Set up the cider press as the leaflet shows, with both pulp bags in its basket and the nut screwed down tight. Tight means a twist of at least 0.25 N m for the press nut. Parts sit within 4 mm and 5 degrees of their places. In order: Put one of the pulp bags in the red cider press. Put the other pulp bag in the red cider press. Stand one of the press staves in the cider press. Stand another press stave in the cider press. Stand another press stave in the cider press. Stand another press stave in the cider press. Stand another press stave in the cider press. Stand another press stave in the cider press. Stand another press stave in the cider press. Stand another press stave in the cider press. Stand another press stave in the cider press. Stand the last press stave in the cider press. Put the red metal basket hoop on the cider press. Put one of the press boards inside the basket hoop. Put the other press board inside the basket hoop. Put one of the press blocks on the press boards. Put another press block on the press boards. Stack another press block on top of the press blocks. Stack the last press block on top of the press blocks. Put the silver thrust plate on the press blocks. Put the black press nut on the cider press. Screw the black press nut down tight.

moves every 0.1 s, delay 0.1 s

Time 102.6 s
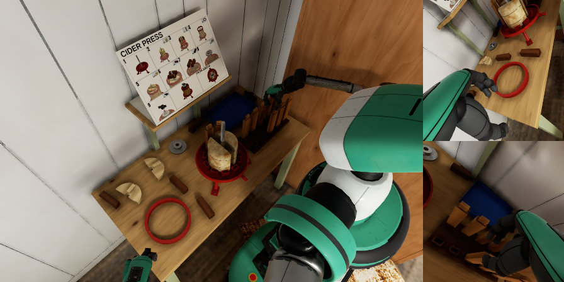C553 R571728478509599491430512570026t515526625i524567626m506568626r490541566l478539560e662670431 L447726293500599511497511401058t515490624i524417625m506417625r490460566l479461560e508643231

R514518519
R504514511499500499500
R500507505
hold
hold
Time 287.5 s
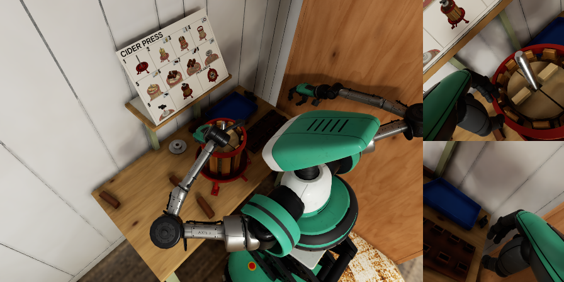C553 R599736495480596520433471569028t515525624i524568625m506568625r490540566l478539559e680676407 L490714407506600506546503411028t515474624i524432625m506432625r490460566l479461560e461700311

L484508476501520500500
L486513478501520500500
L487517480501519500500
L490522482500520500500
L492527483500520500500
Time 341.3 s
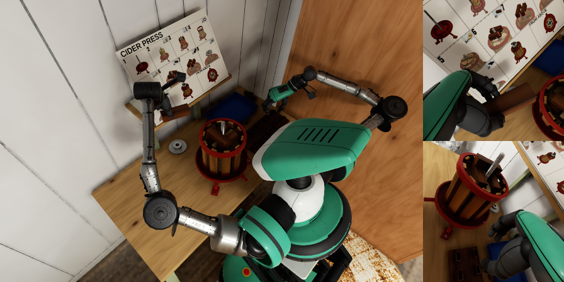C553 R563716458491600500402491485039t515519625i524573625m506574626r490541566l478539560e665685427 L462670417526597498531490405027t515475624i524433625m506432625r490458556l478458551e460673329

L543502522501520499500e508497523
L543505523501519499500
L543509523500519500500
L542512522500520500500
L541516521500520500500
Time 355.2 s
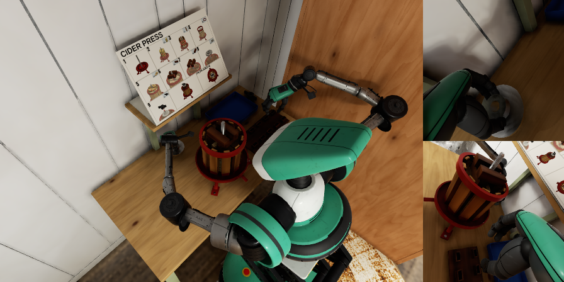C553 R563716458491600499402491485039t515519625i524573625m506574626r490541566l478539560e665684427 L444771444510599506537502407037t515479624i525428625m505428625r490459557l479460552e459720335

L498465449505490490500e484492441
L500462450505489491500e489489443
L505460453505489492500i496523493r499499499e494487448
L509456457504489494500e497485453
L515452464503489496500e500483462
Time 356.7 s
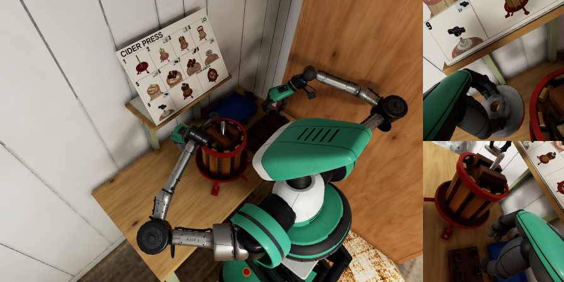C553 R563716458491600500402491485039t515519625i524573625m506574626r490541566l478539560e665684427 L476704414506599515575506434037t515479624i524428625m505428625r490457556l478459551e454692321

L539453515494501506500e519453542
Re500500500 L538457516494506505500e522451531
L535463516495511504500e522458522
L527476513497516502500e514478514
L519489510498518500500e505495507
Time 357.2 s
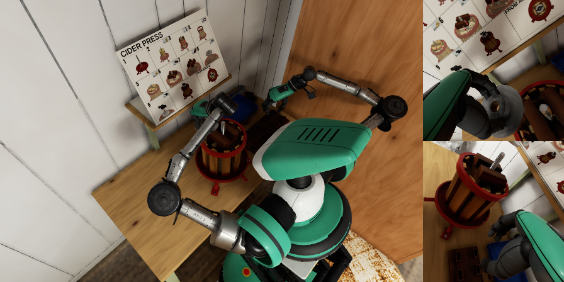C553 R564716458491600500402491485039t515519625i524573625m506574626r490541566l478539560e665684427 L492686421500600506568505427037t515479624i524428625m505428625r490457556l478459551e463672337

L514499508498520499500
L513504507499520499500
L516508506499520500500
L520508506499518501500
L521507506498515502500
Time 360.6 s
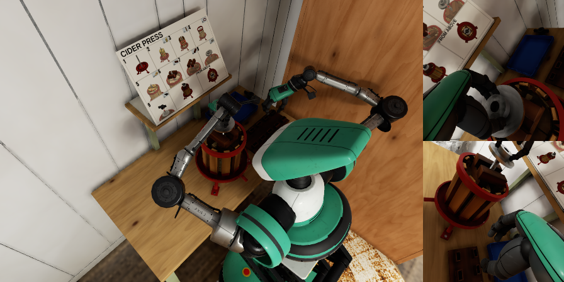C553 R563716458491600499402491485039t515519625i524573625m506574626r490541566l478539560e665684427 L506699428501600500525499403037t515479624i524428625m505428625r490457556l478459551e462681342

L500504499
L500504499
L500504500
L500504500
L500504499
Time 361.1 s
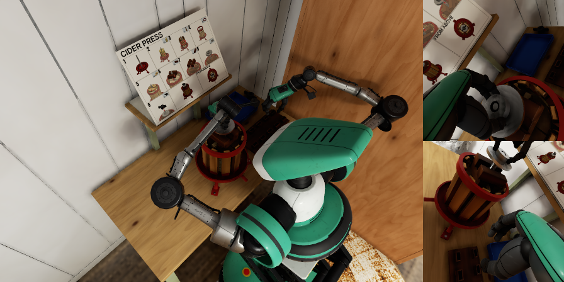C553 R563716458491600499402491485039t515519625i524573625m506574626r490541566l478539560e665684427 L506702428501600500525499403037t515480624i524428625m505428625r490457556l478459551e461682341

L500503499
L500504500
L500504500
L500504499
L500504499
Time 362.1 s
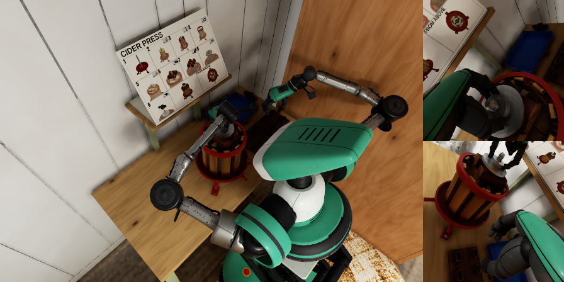C553 R563716458491600500402491485039t515519625i524573625m506574626r490541566l478539560e665684427 L505708428501600499526499403037t515480624i522427626m506428625r490457556l478459551e460685341

L500504499
L500504500
L500498500
hold
hold
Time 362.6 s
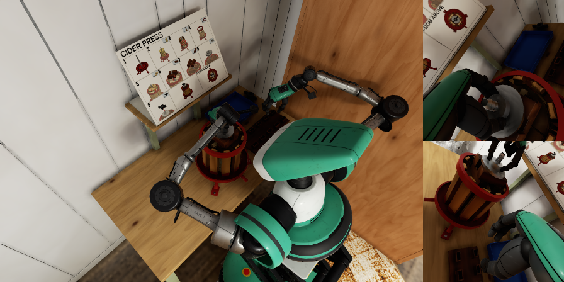C553 R563716458491600500402491485039t515519625i524573625m506574626r490541566l478539560e665684427 L505709428501600500526499403037t514480624i522428626m506428625r490457556l478459551e460686341

hold
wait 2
R500500501500501500500i500501500 Lt503459484i498522493m500519492
R499503505500505500500t500495500i500506500m500506500 L500500500t501479495i499511498m500510497
R498507511499510499500 L500499500t500501500i500500501m500501500
R496511516498514499500 L501492499i500499500m500499500
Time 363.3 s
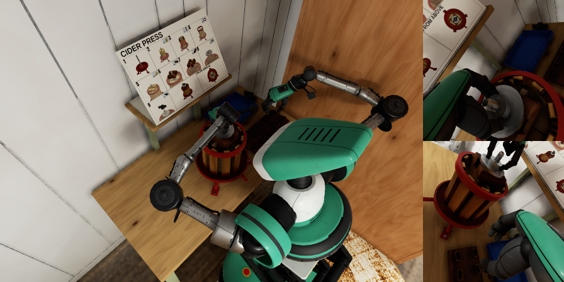C553 R563717460491600500401491489045t515517625i524577625m506577626r490541566l478539560e665683427 L505709428501600500526500403038t514481624i522427626m507428625r490457556l478459551e460686341

R494513521498517499500 L501484499t500501500i500498500m500498500
R494514523499519499500 L501479499t500501499i500498499m500498499
R494514524499520499500 L500480498t500503500i500497500m500497500r500500501l500500501
R493514524498520500500 L497484496t500507500i500493500m500493500r500500503l500500503
R492514524498520500500 L494488494501500500500t501504500i501495500m500495500r500501503l500501503
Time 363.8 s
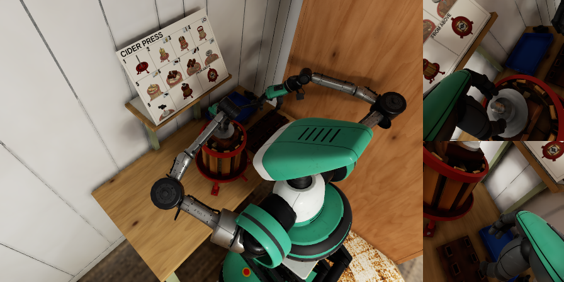C553 R560724471493600498402493521050t515515625i524579625m506580626r490541566l478539560e662682430 L506701427501600500525500403045t514484624i522424626m507424625r490457557l478459552e461682341

R492514524498520500500 L491495491i501498500r500502506l501502505
R493514524499520500500 L489500488502499501500r500501504l501501503
R494514523499520500500 L485505484503499501500t500499500r500500504l500500503
R496514523499520500500 L481509480503500501500r500500502l500500502
R496514522499520500500 L475516473504500501500r500500502e485516458
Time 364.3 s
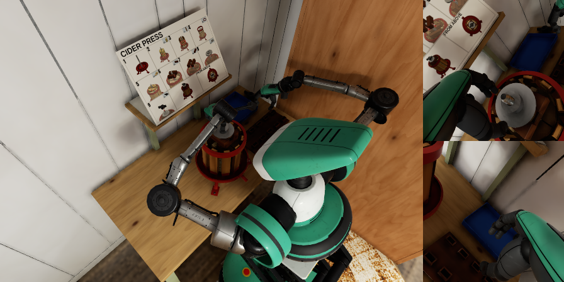C553 R557732483492600496416495553050t515515625i524579625m506580626r490541566l478539560e658683436 L500700421500600503526503404052t515487624i523420626m507420625r490459563l478460557e457686332

R497514521499520501500 L470522467505500501500r500500502l501500501e486520447
R497514521499520501500 L466525462505499501500r500500502l501500501e489524438
R498514521499520501500 L464525461505499502500r500501501e495524433
R498515520499520501500 L463523460505499502500r500501501e503520429
R499515520499520502500 L462521460505499502500l500501501e512514427
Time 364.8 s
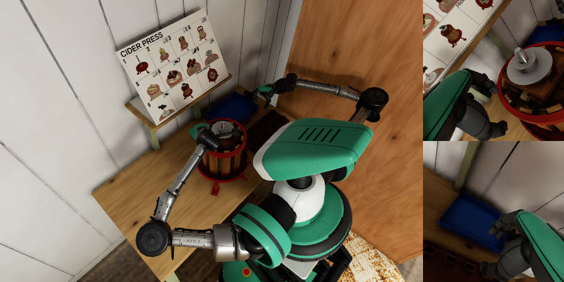C553 R555739494490599496439497579050t515515625i524579625m506580626r490541566l478539560e654690443 L484712404497599512527513405051t515486624i523420626m507420625r490459566l479460559e453696301

R499514520499520502500 L462518460505499501500
R499514519499520501500 L461516460505499501500
R498515519499520501500 L459516460505499502500
R498515519500520501500 L458515461505499502500
R498515519500520502500 L459514463504498501500
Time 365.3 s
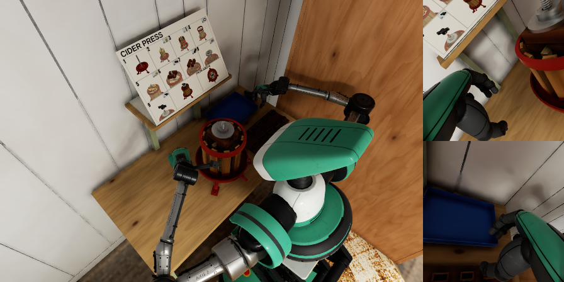C553 R554747504485599498470498596050t515515625i524579625m506580626r490541566l478539560e647706448 L464721384493597522528523407051t515486624i523420626m507420625r490460566l478461560e468698266

R499515519500520502500 L461513465504498501500
R499514518500520501500 L467511472503499501500e526497475
R498513517500518501500 L475508479502499501500
R498511514500515501500 L486504489
R499508510500511501500
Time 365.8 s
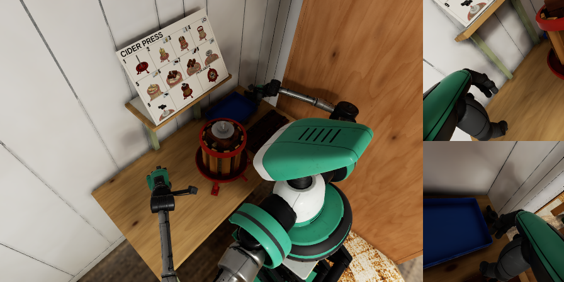C553 R553754514483598502504498600050t515515625i524579625m506580626r490541566l478539560e638719452 L448726370491596527529528409051t515486624i523420626m507420625r490460566l478461560e480696254

R500504505501506500500
R500501502501502500500
hold
hold
hold
hold
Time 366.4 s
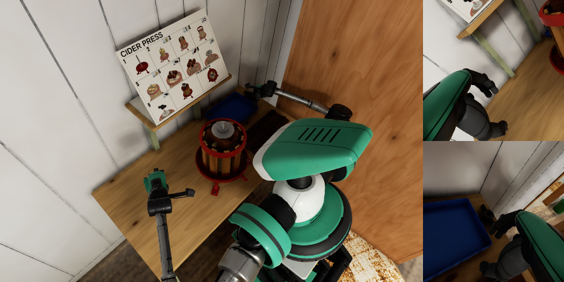C553 R553756516482598504511498599050t515515625i524579625m506580626r490541566l478539560e637721452 L447726370491596527530528409051t515486624i523420626m507420625r490460566l478461560e480696254

hold
hold
L500500501
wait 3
B501496500
B502484501
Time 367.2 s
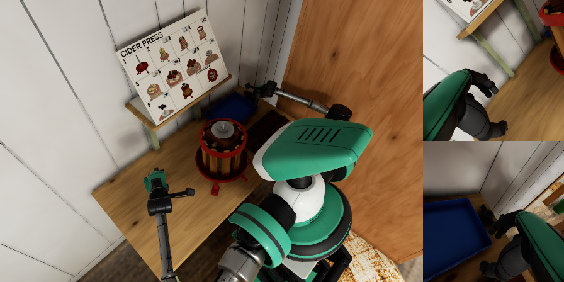C553 R553756516482598505511497599050t515515625i524579625m506580626r490541566l478539560e637721453 L447727370491596527530528409051t515486624i523420626m507420625r490460566l478461560e480696255

B504471502
B505466503
B504472502
L500500499
hold
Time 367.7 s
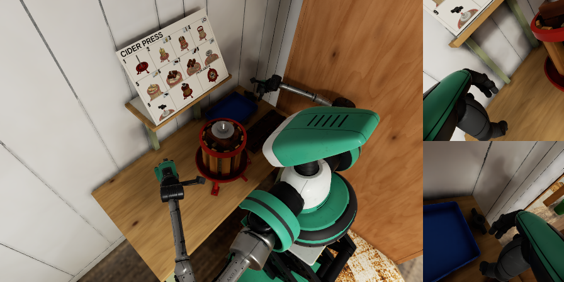C553 R561757527482598504511498599050t515515625i524579625m506580626r490541566l478539560e644721463 L456726381491596526530528409051t515486624i523420626m507420625r490460566l478461560e489696264

hold
hold
hold
hold
hold
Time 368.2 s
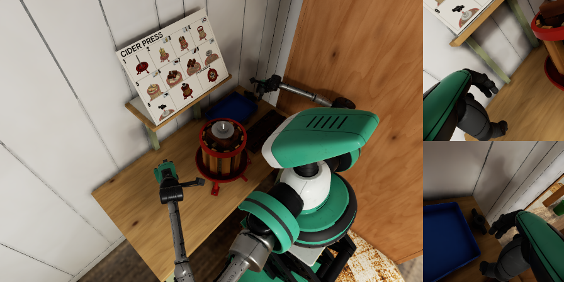C553 R560756526482598504511498599050t515515625i524579625m506580626r490541566l478539560e644721463 L455726380491596526530528409051t515486624i523420626m507420625r490460566l478461560e489696264

hold
hold
hold
R500501502500501500500
R499504507500505501500
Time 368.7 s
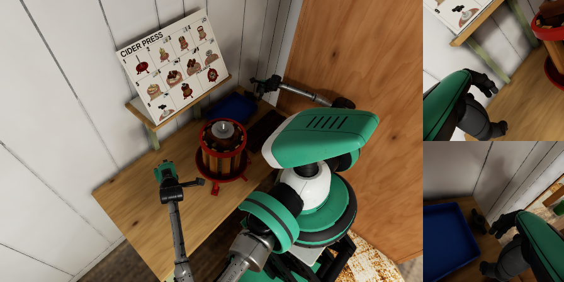C553 R560756526482598504511498599050t515515625i524579625m506580626r490541566l478539560e643721463 L455726379491596527530528409051t515486624i523420626m507420625r490460566l478461560e488696264

R497508514500510501500
R496513523500514502500
R495515528500518502500
R496517531500520502500
R495517531501520502500
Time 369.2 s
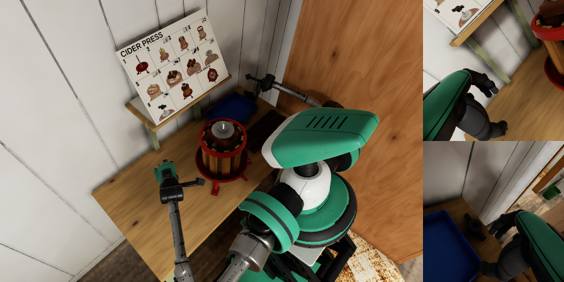C553 R558762538481598508536499593050t515515625i524579625m506580626r490541566l478539560e631729465 L455727379491596527530528409051t515486624i523420626m507420625r490460566l478461560e488696264

R495517531501520503500
R495517530502520503500
R495516529502519502500
R495514526502517501500
R496511520501514501500
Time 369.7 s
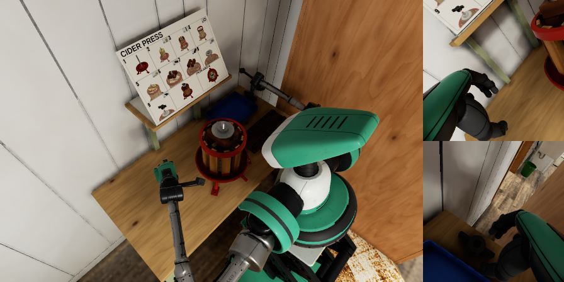C553 R555771553481597515564500577050t515515625i524579625m506580626r490541566l478539560e611732467 L455726379491596527530528409051t515486624i523420626m507420625r490460566l478461560e489696264

R498507514501510501500
R500503507
hold
R500500500
hold
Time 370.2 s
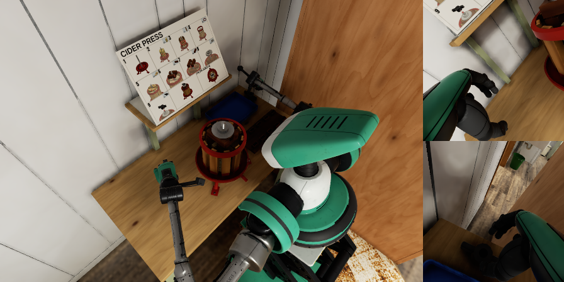C553 R554773556482597518570500571050t515515625i524579625m506580626r490541566l478539560e605731467 L455726379491596527530528409051t515486624i523420626m507420625r490460566l478461560e489696264

R499501500
R497510500501500500500
R496520500
R497526500
R499523500
R500515499
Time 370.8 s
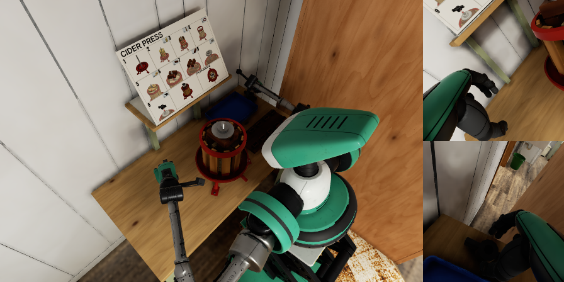C553 R553781557482597518570500571050t515515625i524579625m506580626r490541566l478539560e602733466 L455727379491596527530528409051t515486624i523420626m507420625r490460566l478461560e488696264

hold
R500500500
Rt500499500
hold
Rt500505500i500497500m500497500
Ri500495500m500494500
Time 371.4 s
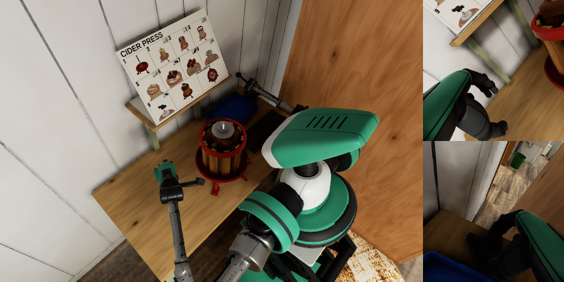C553 R553783556482597518570500571049t515515625i524579625m506579626r490541566l478539560e602733465 L455727379491596527530528409051t515486624i523420626m507420625r490460566l478461560e488696264

Rt500505500i500495500
Rt500504500i500495500m500494500
Rt500504500i500495500m500494500
Rt500504500i500498500m500499499
Rt500507498i499497499m500496498
Rt502523494i499489498m500488496r500500498l501501498
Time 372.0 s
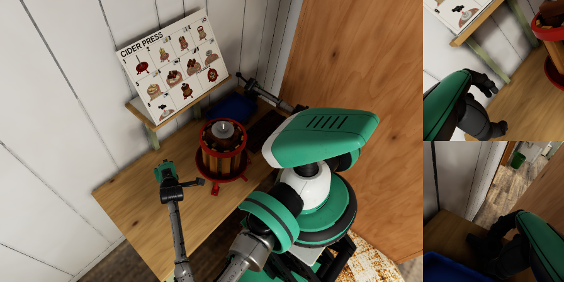C553 R553783556482597518570500571037t515521625i524573625m506573625r490541566l478539560e602733465 L455727379491596527530528409051t515486624i523420626m507420625r490460566l478461560e488696264

Rt504537486i498481495m499480493r500500497
Rt504541483i498479494m499478492l501501497
Rt504539484r500500497
Rt503531490i498485496m500483494r500500497l501500498
Rt503529490l500500498
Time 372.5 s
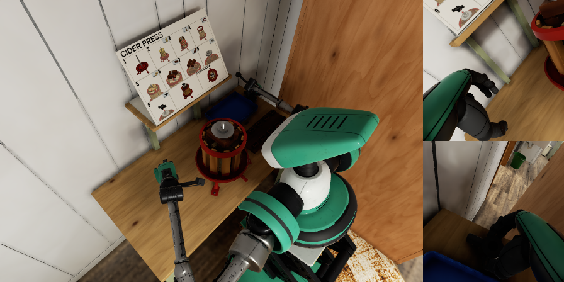C553 R553783556482597519570500571034t515523624i524571625m506572625r490541561l479540555e602733465 L455727379491596527530528409051t515486624i523420626m507420625r490460566l478461560e489696264

Rr500500497l500500498
Rm500484495l500500498
hold
Rr500501497l500501498
hold
R500498500
Rt502530490r500501499l500501499
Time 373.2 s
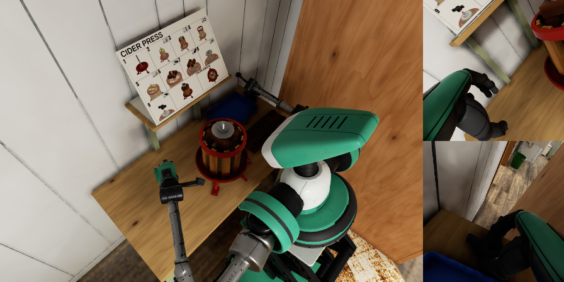C553 R553783556482597518570500571034t515523624i524571625m506572625r490541557l478541552e602733465 L455727379491596527530528409051t515486624i523420626m507420625r490460566l478461560e488696264

hold
hold
R500490500
R500480499
R500467494501496500500t504532489i498484496m499482494r499501499e518494505
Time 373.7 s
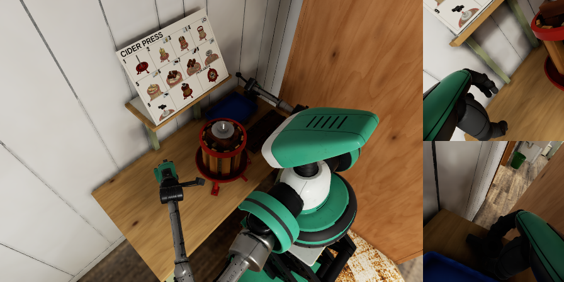C553 R553780556482597518570500571034t514523624i524571625m506572626r490542556l478542551e602733466 L455727379491596527530528409051t515486624i523420626m507420625r490460566l478461560e488696264

R499459487500491500500l500500499e527494505
R498456479500485500500t505536487i498482495m499480493e533494504
R496455475499482500500t505539484i497480494m500478491e534494502
R496458472499480500500t505541482i497479493m500477490e533492501
R496461472499479500500
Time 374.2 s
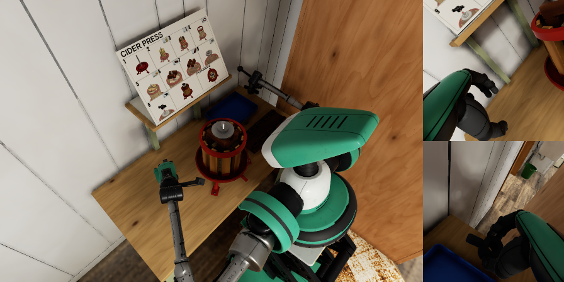C553 R551762548478596515554499584033t515523624i524571625m507572626r489543556l478542551e618730467 L455727379491596527530528409051t515486624i523420626m507420625r490460566l478461560e488696264

R495464472500479500500
R495466472500479500500
R495468472499479500500
R495467472499479500500
R495469472499479500500
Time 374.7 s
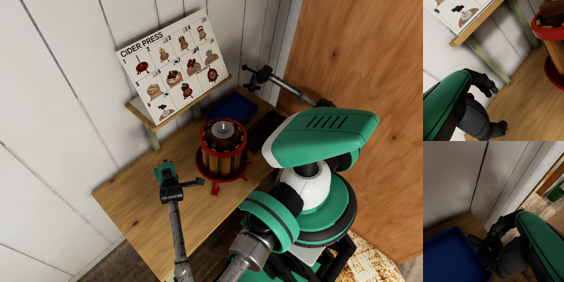C553 R549745534475597506521499598033t514523624i524570625m507572626r489543556l478542551e629725467 L455727379491596527530528409051t515486624i523420626m507420625r490460566l478461560e488696264

R495469472499480500500
R494470472499480500500
R494470472500479500500t507541482
R494471472500479500500
R494471473499479500500e506489501
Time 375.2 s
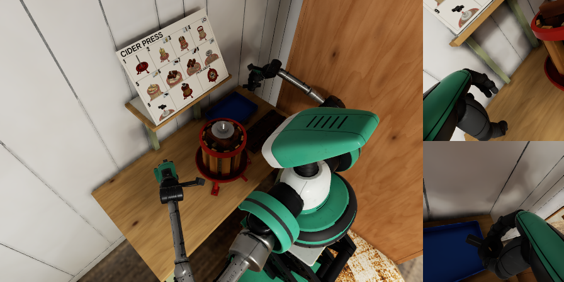C553 R546731519475597497485499599033t515523624i524570625m507572626r489543556l478542551e635721467 L455727379491596527530528409051t515486624i523420626m507420625r490460566l478461560e488696264

R493471473499480500500
R493471472499480501500
R492473472500479501500
R492474472500479500500
R492474473500480500500
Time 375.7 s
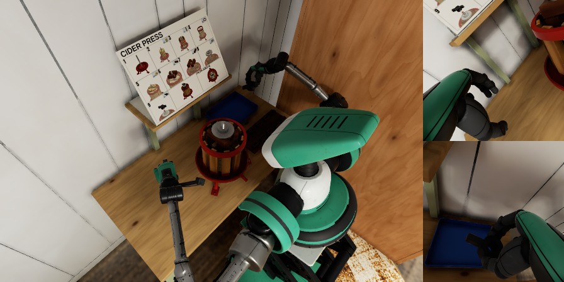C553 R542716503478597487448499586033t516523624i524570625m507572625r489543556l478542551e634717468 L455727379491596527530528409051t515486624i523420626m507420625r490460566l478461560e489696264

R492475473499480500500
R491477472499480500500
R490477472499480500500
R490478472500480500500
R490479473500480501500
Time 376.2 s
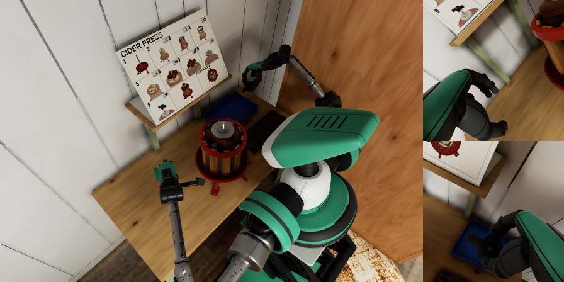C553 R538706491483597480424500565033t516523624i524570625m507572625r489543556l478542551e626716471 L455727379491596527530528409051t515486624i523420626m507420625r490460566l478461560e488696264

R489481472500480501500
R489481472499480500500
R488482472499480500500
R487482472500480500500
R487484472500479500500e482488503
